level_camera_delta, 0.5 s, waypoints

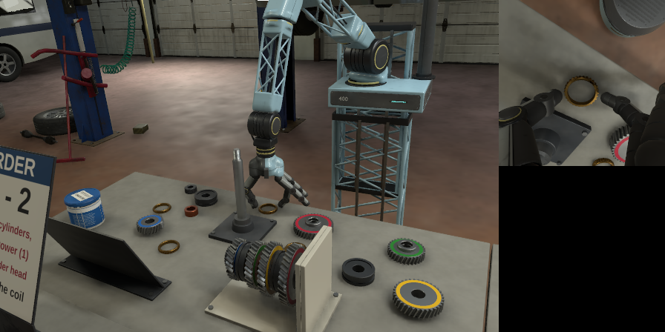R 17 683 1255, -1 100 0, 100 1 -3, 65, tips 0 -46 172, 30 124 157, 0 43 174, -30 125 157. Base. Camera 1628, -3 40 92, 100 7 0

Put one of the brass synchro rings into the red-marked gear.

R500512500500500500501t500499501i500500499m500500500
